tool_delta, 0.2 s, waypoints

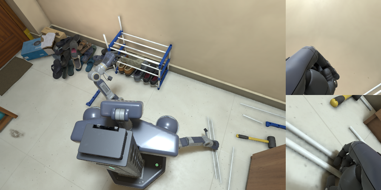R 542 1582 322, 0 100 1, 100 0 -6, 13, tips 18 27 106, 18 66 107, 6 43 74, -10 40 66, -21 39 60. L -214 904 811, 51 54 67, -33 84 -43, 0, tips 21 -44 81, 17 -48 124, 6 -44 74, -10 -40 66, -23 -38 60. Base. Camera 1586, -5 88 48, 100 5 0

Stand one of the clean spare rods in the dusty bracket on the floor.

R500499510500499500501t500500500i500501500m500500500l500500500 L500500500t500500500i500501500m500500500r500500500l500500501 B500500500
